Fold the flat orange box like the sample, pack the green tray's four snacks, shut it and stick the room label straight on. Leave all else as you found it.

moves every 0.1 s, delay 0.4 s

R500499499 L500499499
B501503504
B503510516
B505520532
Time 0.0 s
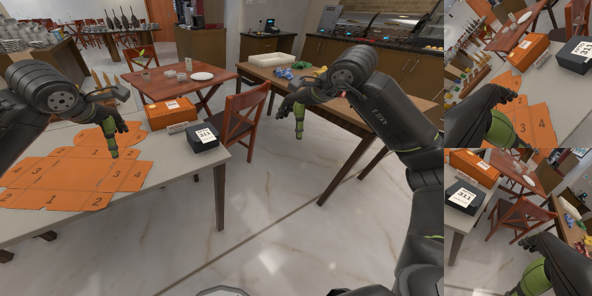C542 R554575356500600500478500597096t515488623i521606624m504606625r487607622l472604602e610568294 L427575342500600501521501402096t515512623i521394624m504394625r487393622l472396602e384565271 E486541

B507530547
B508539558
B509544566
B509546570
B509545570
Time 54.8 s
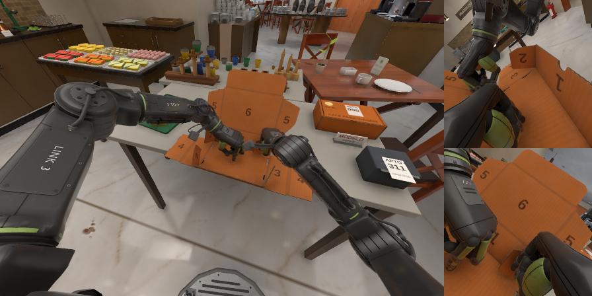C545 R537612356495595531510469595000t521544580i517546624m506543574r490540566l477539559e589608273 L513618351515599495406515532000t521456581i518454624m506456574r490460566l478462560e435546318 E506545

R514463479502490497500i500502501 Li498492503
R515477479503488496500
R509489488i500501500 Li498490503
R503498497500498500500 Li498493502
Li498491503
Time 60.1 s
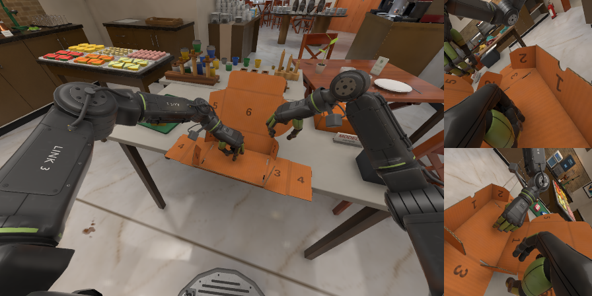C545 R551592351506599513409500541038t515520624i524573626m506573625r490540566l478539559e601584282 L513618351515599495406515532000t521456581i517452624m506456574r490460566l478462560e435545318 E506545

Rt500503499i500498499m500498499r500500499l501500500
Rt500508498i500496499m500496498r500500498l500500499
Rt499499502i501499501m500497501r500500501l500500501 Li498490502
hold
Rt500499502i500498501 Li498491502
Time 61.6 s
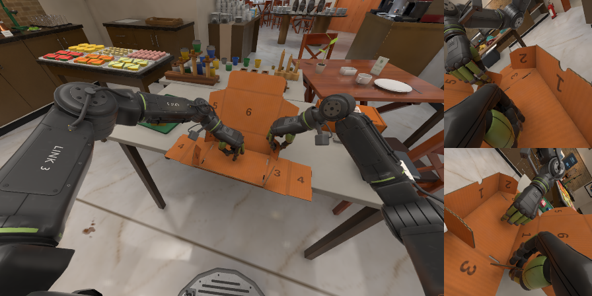C545 R551606351506599513409500541004t515537625i524554626m507556626r490540566l479539559e601590278 L513618351515599495406515532000t521456581i517453624m506456574r490460566l478462560e435546318 E506545

Ri496485492r500500497 Li500499500
Rt506534481r500500497l501501498
Ri494487494m497480489l501501498 Li499498500
R499500500501500499500r500500497l500500498
R496501497504500498500t507535481l500500498
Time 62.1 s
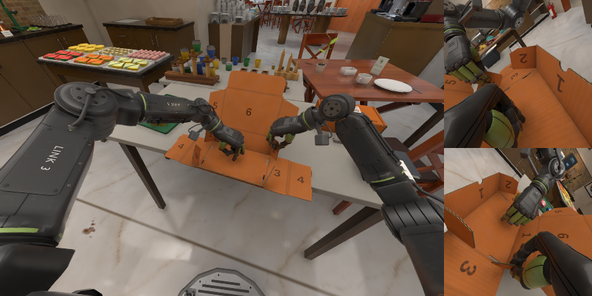C545 R551606351505599512409500540000t514541624i524550624m508555625r490540563l479539557e601590278 L513618351515599495406516532000t521456581i518454624m506456574r490460566l478462560e435545318 E506545

R492502493507499497500 L496513500501499501500i500500501
R489504492509499496500t507535480i493487493r500501498l500501498 Li499499501
R489505492510499495500 L496513501500498502500i500501500
R490507494509500495500 Li500501499
R490508495509503496500i501483491m498483490r500501498l500501499
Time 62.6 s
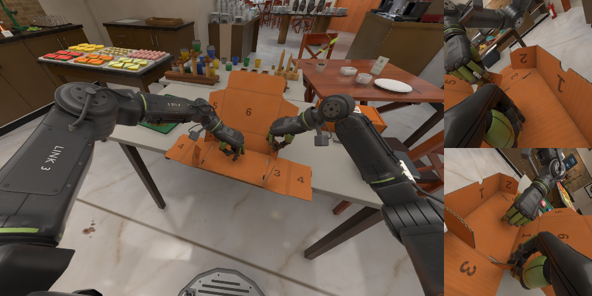C545 R550606350507598516408500540000t514540624i527549624m507555625r490540559l479540554e602591277 L514618351515599495406516532000t521456581i518454623m506456574r490460566l478462560e435545318 E506545

R491510496507507496500t509535481i503484492 L496513501501499501500i500502499
R491511497505511497500t508534481i501482491l500501499
R491509502503515499500i497482491r499502499 L495513501500499501500
R493507506501517500500 Li500503499
R495507508499518500500
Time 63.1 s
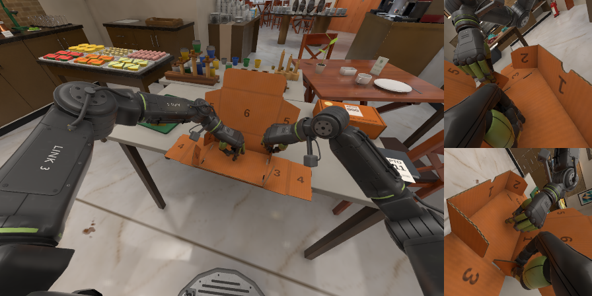C545 R544608347515593533409500542000t515541623i521552625m506553624r490541557l478541552e603595273 L514618352515599495406515529000t521456581i518456623m506456574r490460566l478462560e434545318 E506545

R495507509498519500500 Li501504498
R495508509498519500500
R496509509498518500500
R497509509498518500500
R497509509499519500500t504533482m499485492
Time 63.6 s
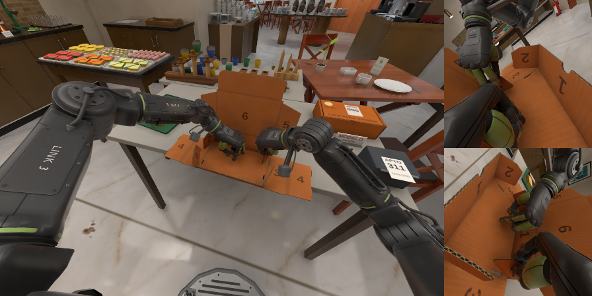C545 R541610348526591532424499565000t516541623i524552625m506553624r490543556l478542551e597599276 L514618352515599496405516528000t521456581i518456623m506456574r490460566l478462560e434545318 E506545

R497510509498519500500 Li500505498
R497510509497517500500 L495510501i501506498
R500509508492511501500 L493498501i501506497
R502509505487505503500 L492484501i501507497
R502510502489501503500t505534481i496483492m501485491 L495470501i500501499
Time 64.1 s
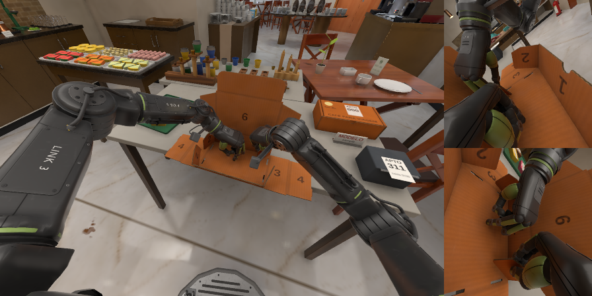C545 R538610351535591522450499586000t516541623i524553625m505552624r490543556l478542551e587600282 L514618352515599496405516528000t521456581i518455623m506456574r490460566l478462560e434545318 E506545

L496465500500499500500i499495502
R502511499496500501500 L492466500500496497500i499495502
R502511499 L487467502499493493500i499495502
L482470503498490490500
L480472504497488488500
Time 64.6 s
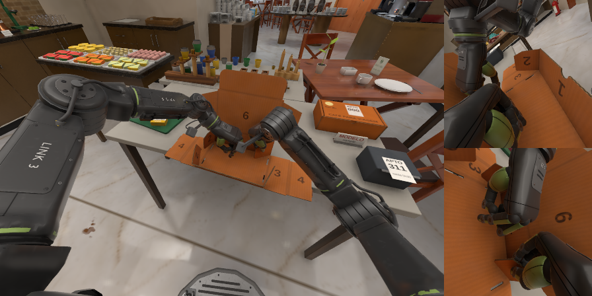C545 R537610353535593508461507592000t514541623i521553625m504552624r490543556l478542551e582598286 L511610351514599496405515528000t521456581i519460621m506456574r490460566l478462560e431538316 E506545

L478474504498487488500
L476475504498487488500
L472479502498488488500
L469486499498488488500
L467491497498487488500
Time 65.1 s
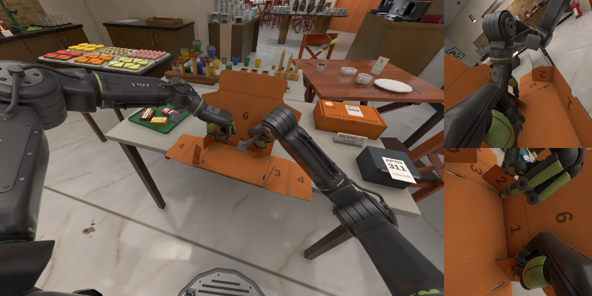C545 R537610353534594507461507592000t514541623i519553625m504552624r490543556l478542551e582598286 L503594353530595497405530511000t521456581i518454623m506456574r490460566l478462560e413534309 E506545

L466495496497487488500
L465497495497488488500
L466497495498488488500
L466497495498487488500
L469497495498488489500
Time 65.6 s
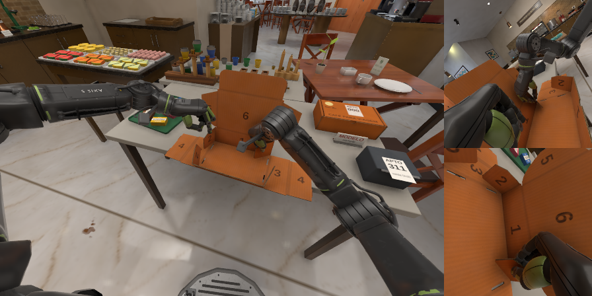C545 R537610353534594507461507592000t514541623i519553625m504552624r490543556l478542551e583598286 L488585353551586503415551488000t521456581i518454623m506456574r490460566l478462560e391540296 E506545

L481498497499493493500
hold
L502500501
hold
hold
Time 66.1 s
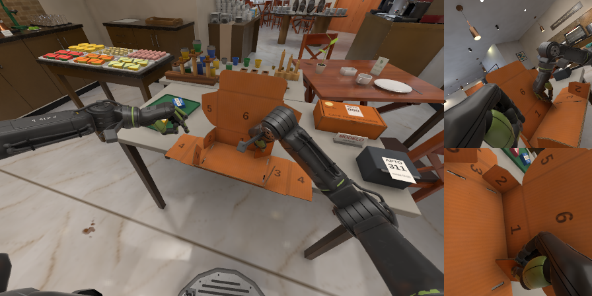C545 R537610353534594507461507592000t514541623i519553625m504552624r490543556l478542551e583598286 L470583351567574513433567468000t521456581i518454623m506456574r490460566l478462560e377550281 E506545

hold
L501500501
hold
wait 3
Le499511500
L501500501e498515498
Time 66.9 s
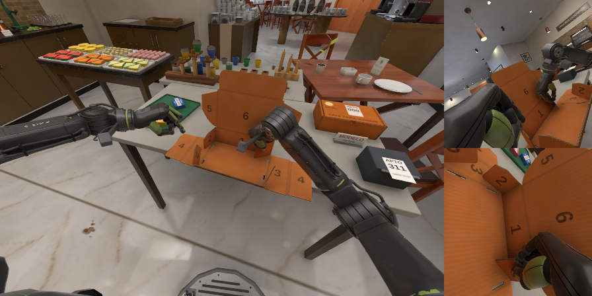C545 R537610353534594507461507592000t514541623i519553625m504552624r490543556l478542551e583598286 L470583351567573513433567468000t521456581i518454623m506456574r490460566l478462560e377550281 E506545

Re499503499 L500501501e498515497
Re499503498 Le499514498
Le500514498
Le499514497
Le500515498
Le500514498
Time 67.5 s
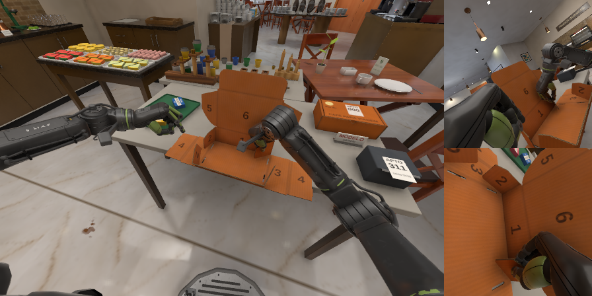C545 R537610353534594507461507592000t514541623i519553625m504552624r490543556l478542551e583598286 L470583351567573513433567468000t521456581i518454623m506456574r490460566l478462560e377556280 E506545

Le501514499
Le501513499
L501500501500500501500e502513500
Le501510499
hold
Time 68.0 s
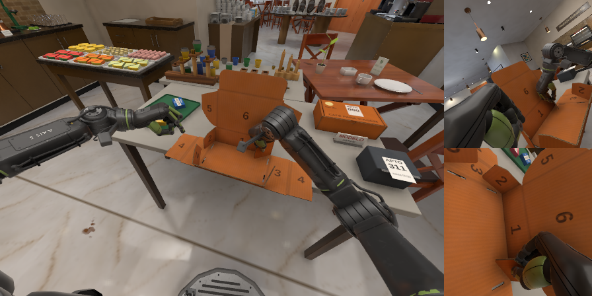C545 R537610353534594507461507592000t514541623i519553625m504552624r490543556l478542551e583598286 L470583351567573513433567468000t521456581i518454623m506456574r490460566l478462560e377563279 E506545

hold
hold
Li499497501
Lt499499508i499489504m500500505
Lt498507528i500473506m499499521
